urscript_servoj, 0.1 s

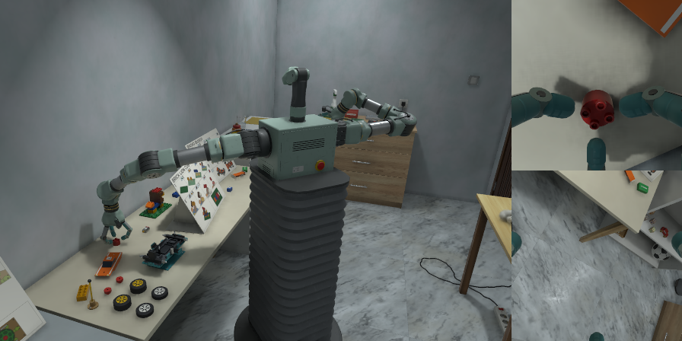R joints 90 101 -64 134 -100 86 -128, 347 -380 393, 51 30 -81, 70 -69 19, 142, tips 0 -82 147, 71 41 147, -71 41 147. L joints 60 78 -103 50 -81 63 78, 308 723 23, 1 0 -100, -64 77 0, 44, tips 0 30 133, 26 -15 133, -26 -16 132. Torso joints 428. Base. Camera -1188 788 901, 83 -41 -37, -44 -90 2
servoj([1.5687, 1.7646, -1.1094, 2.3372, -1.7412, 1.5032, -2.2267]) # right
rq_move(0) # right
set_thumb([0.000, -0.082, 0.147]) # right
set_index([0.071, 0.041, 0.147]) # right
set_middle([-0.071, 0.041, 0.147]) # right
servoj([1.0485, 1.3539, -1.8057, 0.8801, -1.4188, 1.0928, 1.3554]) # left
rq_move(176) # left
set_thumb([0.000, 0.030, 0.133]) # left
set_index([0.026, -0.015, 0.133]) # left
set_middle([-0.026, -0.016, 0.132]) # left
set_torso([0.428])
set_base([0.000, 0.000, 0.0000])

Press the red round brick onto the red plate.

servoj([1.0154, 1.3306, -1.8001, 0.8483, -1.3844, 1.0719, 1.3413]) # left
rq_move(188) # left
set_thumb([0.000, 0.029, 0.133]) # left
set_index([0.022, -0.012, 0.133]) # left
set_middle([-0.022, -0.013, 0.132]) # left
set_base([0.000, 0.000, 0.0002])
